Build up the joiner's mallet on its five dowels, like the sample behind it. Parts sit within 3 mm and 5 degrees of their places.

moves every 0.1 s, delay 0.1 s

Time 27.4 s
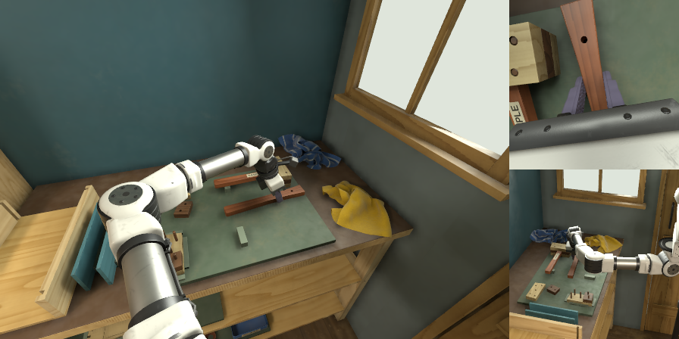C537 R519638393529595512537500407028e442578319

R497456499500494500500
R494461496500488500500
R491472494500483500500
R489480494500481500500
R489485493500481500500
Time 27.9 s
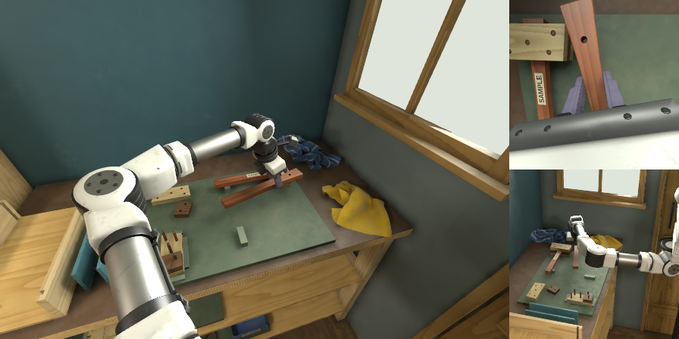C537 R516620391526595517555500416028e440567316

R488488492500481500500
R487490491500481500500
R486492491500481500500
R485493490500480500500
R485493490499480500500
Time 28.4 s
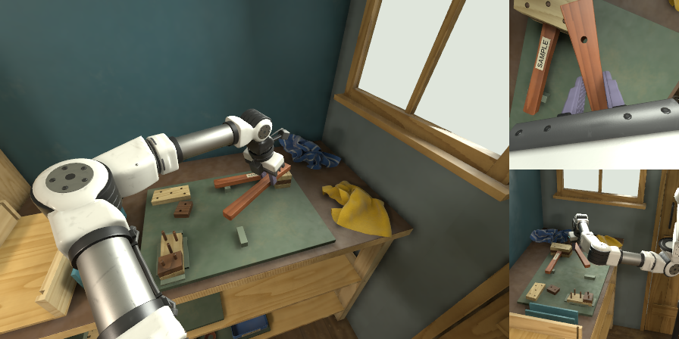C537 R510615387519595526580500440028e435558310

R485494490499481500500
R485495490500481500500
R485496489500481500500e493493489
R485496488500480501500e492500491
R485497489500480500500e492500491
